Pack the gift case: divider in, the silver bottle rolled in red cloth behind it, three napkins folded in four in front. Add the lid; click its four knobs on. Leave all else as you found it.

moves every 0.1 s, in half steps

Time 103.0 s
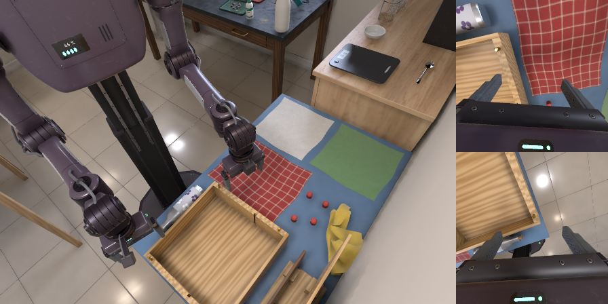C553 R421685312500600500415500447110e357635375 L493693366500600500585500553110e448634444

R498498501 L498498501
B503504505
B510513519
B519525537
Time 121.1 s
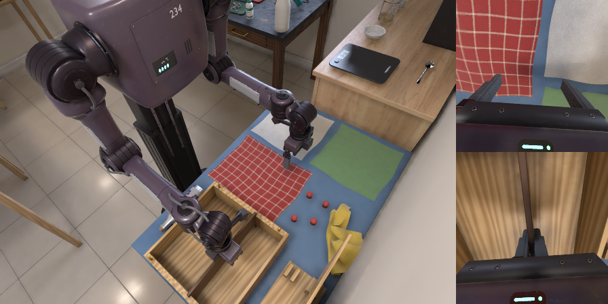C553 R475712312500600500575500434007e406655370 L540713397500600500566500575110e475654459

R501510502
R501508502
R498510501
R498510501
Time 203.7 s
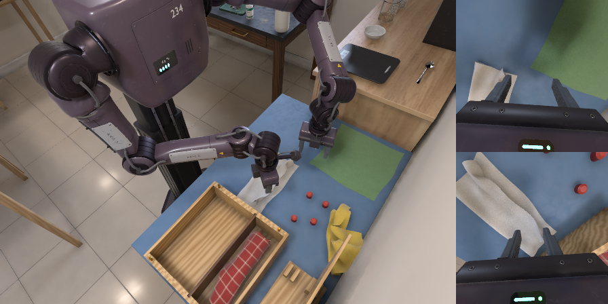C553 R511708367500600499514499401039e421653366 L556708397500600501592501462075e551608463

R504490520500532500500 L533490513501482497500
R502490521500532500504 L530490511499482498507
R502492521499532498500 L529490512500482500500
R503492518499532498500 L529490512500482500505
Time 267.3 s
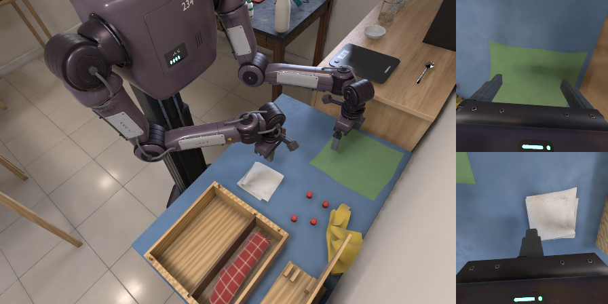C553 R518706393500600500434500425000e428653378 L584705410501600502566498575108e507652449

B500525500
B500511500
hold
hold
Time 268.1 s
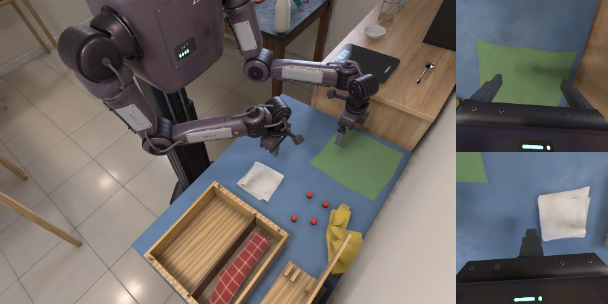C553 R521706396500600500434500425000e432653383 L587705414500600502566498575108e511652453

hold
hold
hold
R494504496500498500510 L498498501
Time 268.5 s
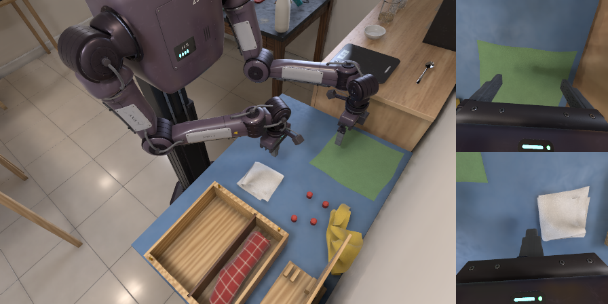C553 R521706396500600500434500425000e432653383 L587705414501600502566498575108e511652454

R490512491500498500532
R482522482500496500500
R476530473500494500540
R477534475502494499540
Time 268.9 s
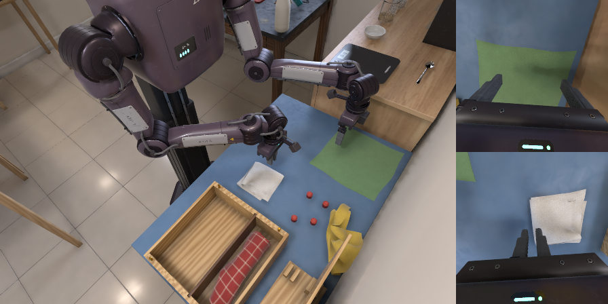C553 R517711392500600500437500423020e428654381 L588705414500600502566498575108e512652454

R481536480502496499533
R488536487
R493536494
R497534497
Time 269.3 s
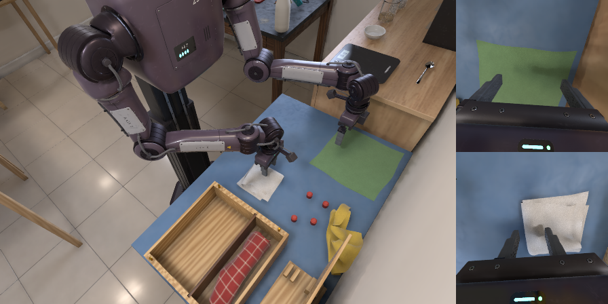C553 R515720389500600500438500422046e426654379 L587705414500600502566498575108e512652454

R497530499
R498522501
R498514501
R496506500
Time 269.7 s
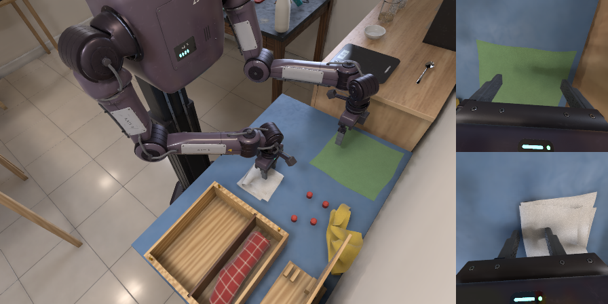C553 R515725389500600500438500422046e427654378 L587705414500600502566498575108e512652454

hold
R498498501
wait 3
R497500499499500498494
R497500497499500498487
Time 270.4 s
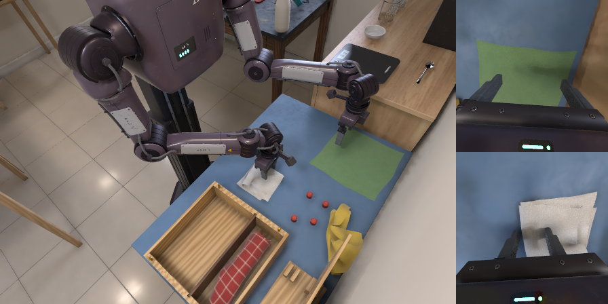C553 R515725389500600500438500422046e427654378 L587705414500600502566498575108e512652454

R494498496
R494498496500500500480
R494500496
R494500496500500500492
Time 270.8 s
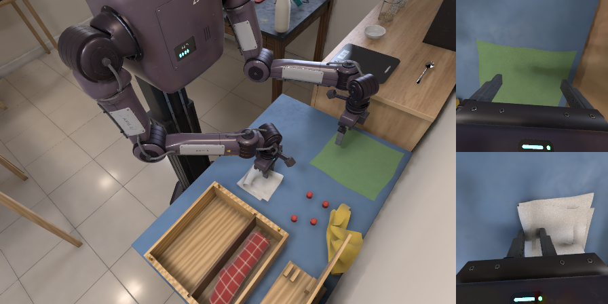C553 R515725388501600500438500422026e426654377 L587705414500600502566498575108e512652454

R494500496
R494500496500500500493
R494500496
R494500496500500500495
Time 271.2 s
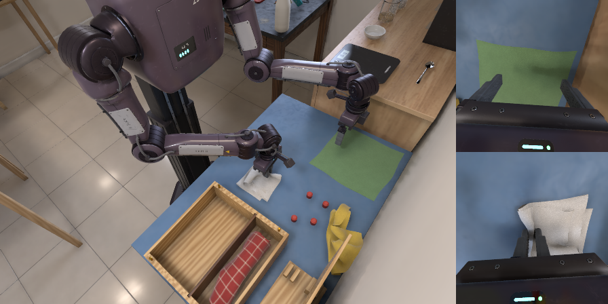C553 R514725388501600500438500422011e426654377 L587705414500600502566498575108e512652454

R494498496
R494500496500500500495
R494500496
hold
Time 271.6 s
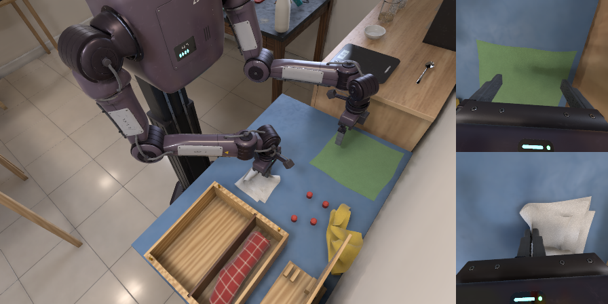C553 R513725387500600500438500422002e425654377 L587705414500600502566498575108e512652454

hold
R497500499
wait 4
Re514498488
Re521496478
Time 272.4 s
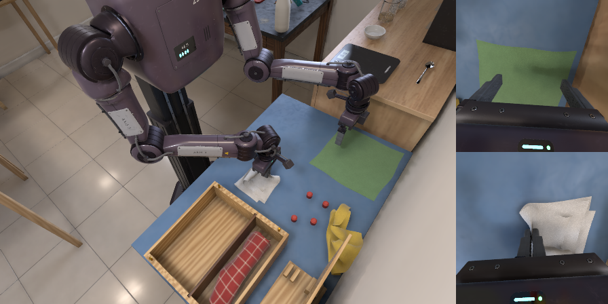C553 R513725387501600500438500422002e425654376 L587705414500600502566498575108e512652454

Re522496480
Re525496481
Re528494478
Re529492475
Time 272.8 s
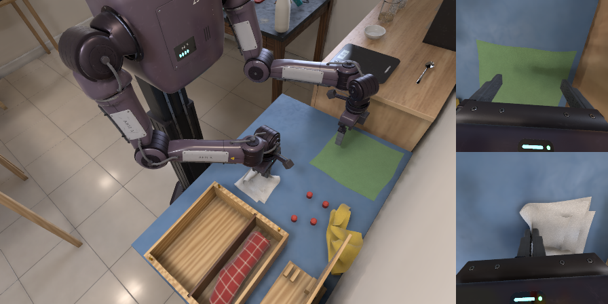C553 R513725387501600500438500422002e430653371 L587705414500600502566498575108e512652454

Re532490472
Re535488469
Re535484464
Re546476449
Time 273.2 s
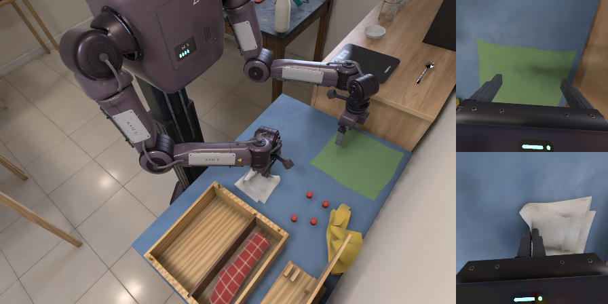C553 R513724387501600500438500422002e436651364 L587705414500600502566498575108e512652454

Re543474452
Re541474457
Re540470456
Re552458442
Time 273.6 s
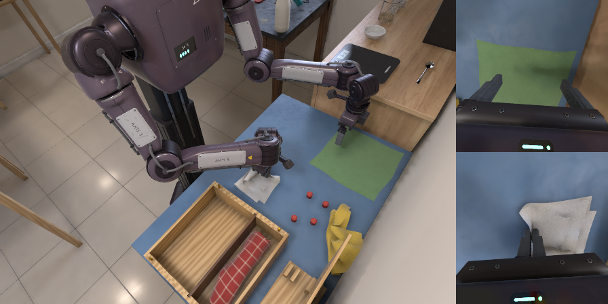C553 R513725387501600500438500422002e443646354 L588705414500600502566498575108e512652454

Re548458453
Re543460463
Re543458467
Re544456471
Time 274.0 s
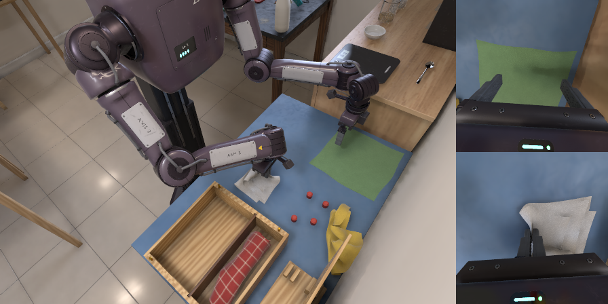C553 R513725387501600500438500422002e453637345 L587705414500600502566498575108e511651454

Re546452475
R496500500e546450479
Re546450486
R496496500501500502500e537458491
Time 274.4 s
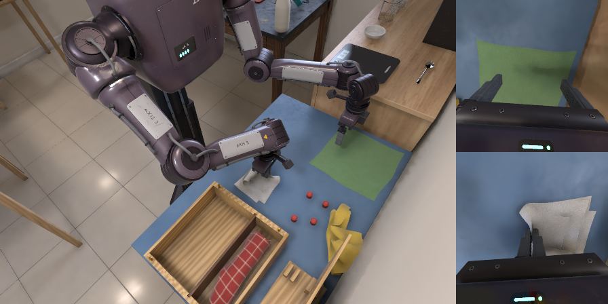C553 R513725387501600500438500422002e462626340 L587705414500600502566498575108e511651454

R495488498e519476494
R495476498e504486490
R494460496
R494448496
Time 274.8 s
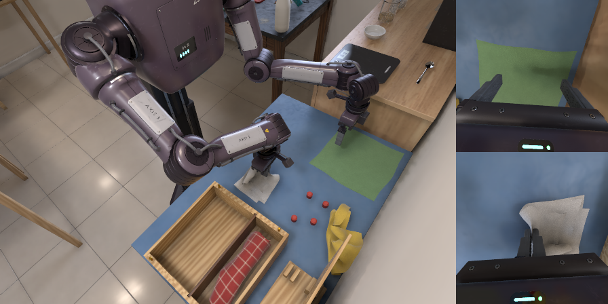C553 R513719386500600500438500422002e464621337 L587705414500600502566498575108e511652454

R494444496500502500500
R491442495500500500500e504472479
R491434493500496500500e507462475
R488428492500492500500e507454475
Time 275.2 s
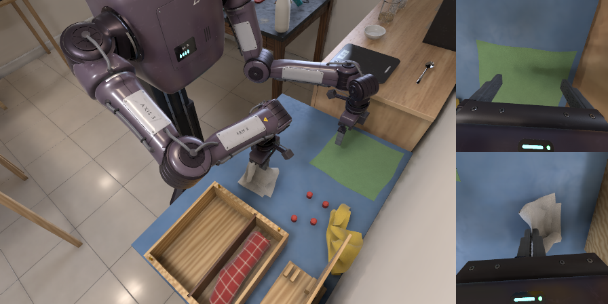C553 R511706385500600500438500421002e464615332 L587705414500600502566498575108e511652453

R487424490500490500500e513438473
R487422488500488500500e514432475
R487422488501486502500e504446479
R487422490501486502500e499456481
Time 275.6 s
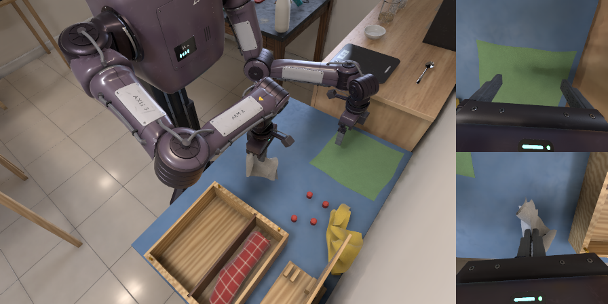C553 R509691382501600500445500417002e466602326 L587705414500600502566498575108e511652454

R485422491498486501500e496456480
R483426485500488500500e494446481
R478436479500490500500e491428478
R470454469500492500500e477424470
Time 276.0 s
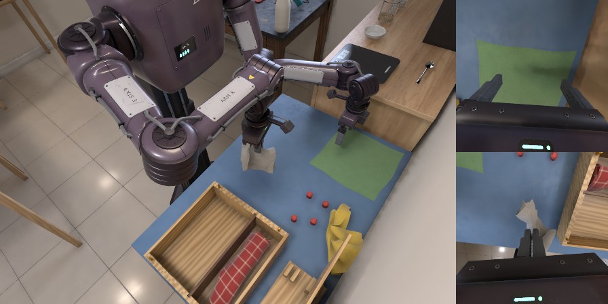C553 R506674379501600500453500412002e464589321 L587705414500600502566498575108e511651454

R457476457e460436466
R448490446e444442464
R444496443e439444466
R444498441e431456468
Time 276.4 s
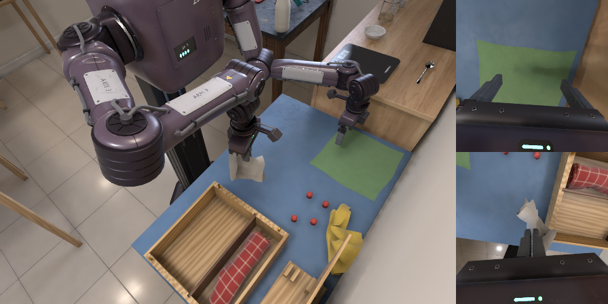C553 R495669367501600500455500411002e453575313 L587705414500600502566498575108e511651454

R444500441e426478472
R444500443
R444498443
R445498440
